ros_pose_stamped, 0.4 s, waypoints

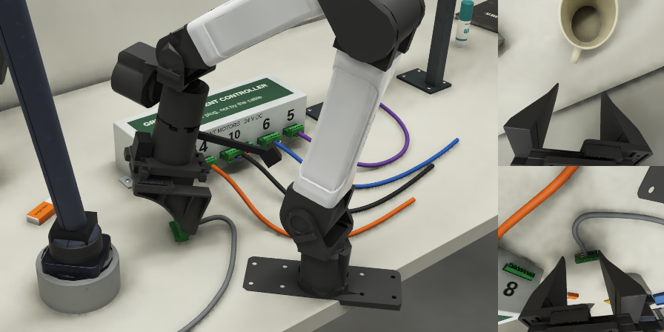R 144 -111 24, -9 21 -97, -93 -36 1, 58. L 301 239 129, 0 -4 -100, -6 100 -4, 75. Camera -773 -281 681, 85 8 -53, 12 -99 3
right_pose: {position: {x: 0.1438, y: -0.1107, z: 0.0235}, orientation: {x: -0.819, y: 0.563, z: 0.095, w: 0.061}}
right_gripper: {position: 0.0579}
left_pose: {position: {x: 0.3007, y: 0.2394, z: 0.1288}, orientation: {x: -0.029, y: 0.999, z: -0.019, w: 0.001}}
left_gripper: {position: 0.0750}

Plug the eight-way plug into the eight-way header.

right_pose: {position: {x: 0.1432, y: -0.1128, z: 0.0229}, orientation: {x: -0.819, y: 0.534, z: 0.175, w: 0.114}}
left_pose: {position: {x: 0.3006, y: 0.2394, z: 0.1288}, orientation: {x: -0.029, y: 0.999, z: -0.019, w: 0.001}}
